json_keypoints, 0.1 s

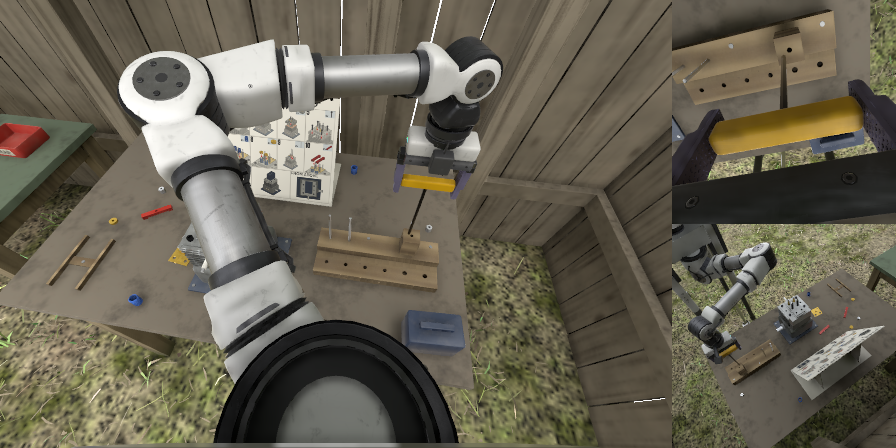R 633 -174 274, -1 1 -100, -16 -99 -1, 99. Base. Head 0 54. Camera 243 0 693, 59 0 -81, 0 -100 0
{"arm": {"points": [633.9, -174.6, 393.9, 642.2, -115.0, 274.2, 623.3, -232.7, 273.6]}, "base": [0.0, 0.0, 0.000], "head": [0.000, 0.944]}

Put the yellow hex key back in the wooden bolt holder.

{"arm": {"points": [635.5, -181.3, 390.9, 643.0, -127.0, 271.0, 626.2, -235.0, 270.9]}, "base": [-0.1, 0.2, 0.000]}
